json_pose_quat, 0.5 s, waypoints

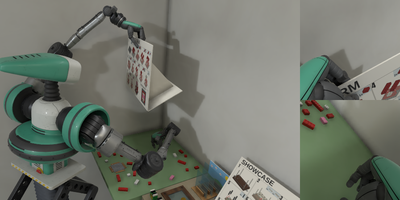R 534 -244 54, 10 6 -99, 26 96 9, 11, tips 15 29 124, 15 65 125, 6 43 75, -10 40 66, -21 39 59. L 453 -162 674, -10 -39 -92, -69 69 -22, 0, tips 15 -35 124, 21 -48 125, 4 -46 123, -13 -44 120, -28 -49 109. Base. Camera -543 -844 878, 79 48 -38, 53 -85 3
{"right": {"position": [0.534, -0.244, 0.054], "rotation": [0.045, 0.135, 0.989, 0.039], "gripper": 0.011, "thumb": [0.015, 0.029, 0.124], "index": [0.015, 0.065, 0.125], "middle": [0.006, 0.043, 0.075], "ring": [-0.010, 0.040, 0.066], "little": [-0.021, 0.039, 0.059]}, "left": {"position": [0.453, -0.162, 0.674], "rotation": [0.118, 0.356, -0.912, 0.166], "gripper": 0.000, "thumb": [0.015, -0.035, 0.124], "index": [0.021, -0.048, 0.125], "middle": [0.004, -0.046, 0.123], "ring": [-0.013, -0.044, 0.120], "little": [-0.028, -0.049, 0.109]}, "base": [0.000, 0.000, 0.000]}

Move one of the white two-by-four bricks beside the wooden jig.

{"right": {"position": [0.585, -0.328, 0.044], "rotation": [0.006, 0.336, 0.942, 0.015], "gripper": 0.010, "middle": [0.006, 0.043, 0.074]}, "left": {"position": [0.453, -0.162, 0.675], "rotation": [0.117, 0.356, -0.912, 0.167], "thumb": [0.016, -0.062, 0.112], "index": [0.018, -0.024, 0.111], "middle": [0.005, -0.036, 0.116], "ring": [-0.012, -0.042, 0.119], "little": [-0.028, -0.050, 0.109]}}
